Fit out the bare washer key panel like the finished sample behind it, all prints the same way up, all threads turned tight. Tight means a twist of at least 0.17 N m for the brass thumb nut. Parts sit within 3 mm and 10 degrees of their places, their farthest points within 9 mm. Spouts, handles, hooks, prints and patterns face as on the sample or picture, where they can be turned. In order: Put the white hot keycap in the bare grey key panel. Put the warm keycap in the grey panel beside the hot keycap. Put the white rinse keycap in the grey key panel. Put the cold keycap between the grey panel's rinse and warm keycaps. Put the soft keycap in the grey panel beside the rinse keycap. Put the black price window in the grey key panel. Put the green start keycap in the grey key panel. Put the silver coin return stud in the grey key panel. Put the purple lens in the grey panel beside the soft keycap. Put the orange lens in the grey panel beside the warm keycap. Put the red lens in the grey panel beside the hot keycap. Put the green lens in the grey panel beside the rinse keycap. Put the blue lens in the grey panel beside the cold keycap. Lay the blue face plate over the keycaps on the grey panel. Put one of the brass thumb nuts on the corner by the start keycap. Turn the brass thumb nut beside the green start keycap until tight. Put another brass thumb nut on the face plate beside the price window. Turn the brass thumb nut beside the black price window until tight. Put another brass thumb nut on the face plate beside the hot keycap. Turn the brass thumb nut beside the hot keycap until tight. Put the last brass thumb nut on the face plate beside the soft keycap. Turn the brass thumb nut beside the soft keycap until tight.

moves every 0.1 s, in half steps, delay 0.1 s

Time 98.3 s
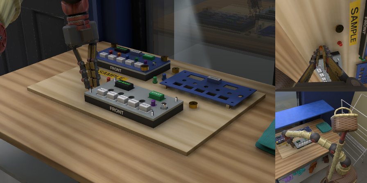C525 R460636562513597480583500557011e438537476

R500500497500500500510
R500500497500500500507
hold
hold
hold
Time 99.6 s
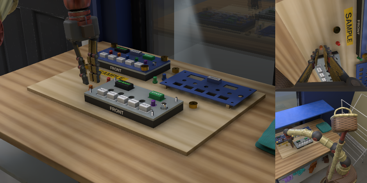C525 R459632563505600493582500557018e440528469

R499504498515500511500
R499506498508500506500
hold
hold
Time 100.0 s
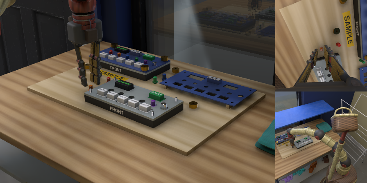C525 R459633563500600500583500556024e442526466

hold
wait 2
R500506497
R500516497
R500522497
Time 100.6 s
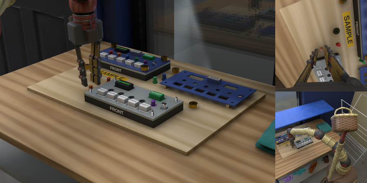C525 R459633563500600500583500556024e442526466

R500516497
hold
hold
R499494498
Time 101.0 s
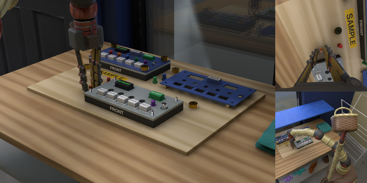C525 R459638563500600500583501556024e442527467

R499496498502500499483
hold
hold
R499496496
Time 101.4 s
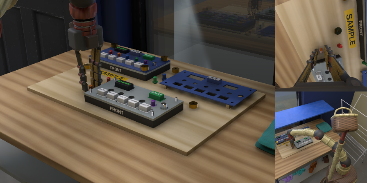C525 R459638563500600500583500556022e442527467

hold
hold
hold
hold
